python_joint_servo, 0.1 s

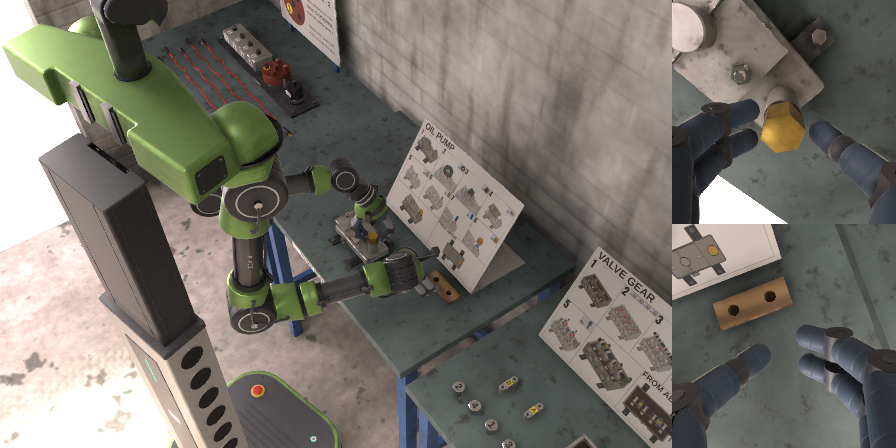R joints 34 -16 110 48 -76 72, 448 -353 987, 44 -16 -88, -48 -87 -8, 18, tips 0 -18 145, 12 17 147, -12 17 146. L joints -36 15 75 21 -55 146, 502 -121 946, 0 0 -100, 45 -89 0, 35, tips 0 27 145, 12 -25 147, -12 -26 147. Torso joints 817. Base. Camera -474 -1051 2517, 45 49 -75, 68 -73 -8
right.servo_j([0.591, -0.271, 1.929, 0.842, -1.326, 1.253])
right.gripper.move(0.018)
right.move_thumb(0.000, -0.018, 0.145)
right.move_index(0.012, 0.017, 0.147)
right.move_middle(-0.012, 0.017, 0.146)
left.servo_j([-0.622, 0.263, 1.310, 0.367, -0.962, 2.547])
left.gripper.move(0.035)
left.move_thumb(0.000, 0.027, 0.145)
left.move_index(0.012, -0.025, 0.147)
left.move_middle(-0.012, -0.026, 0.147)
torso.move(0.817)
base.move(0.000, 0.000, 0.000)

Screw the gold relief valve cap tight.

right.servo_j([0.592, -0.272, 1.929, 0.842, -1.327, 1.253])
left.servo_j([-0.619, 0.265, 1.306, 0.375, -0.965, 2.533])
left.gripper.move(0.027)
left.move_thumb(0.000, 0.022, 0.145)
left.move_index(0.012, -0.019, 0.147)
left.move_middle(-0.012, -0.020, 0.147)
